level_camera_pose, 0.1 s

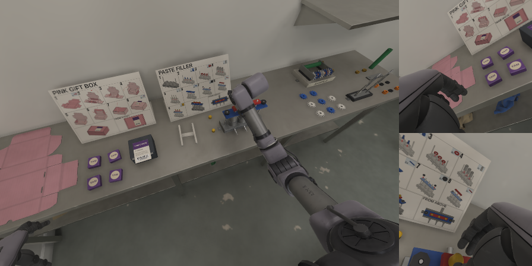R 188 575 540, 0 100 0, 5 0 100, 19, tips 15 30 124, 22 64 125, 5 63 125, -11 40 66, -27 38 59. L -456 559 -34, 0 100 0, 56 0 -83, 96, tips 15 12 123, 26 -105 124, 5 -106 125, -16 -106 122, -40 -102 103. Base. Head -34 58. Camera 775, 0 85 53, 100 0 0
R547644385500600500505500600019t500500500i500500500m500500500r500500500l500500500 L386640241500600500556500417096t500500500i500500500m500500500r500500500l500500500 B500500500 E500500

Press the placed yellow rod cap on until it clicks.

R547643385500600500505500600011t500504500i499495500m500495500l500500499
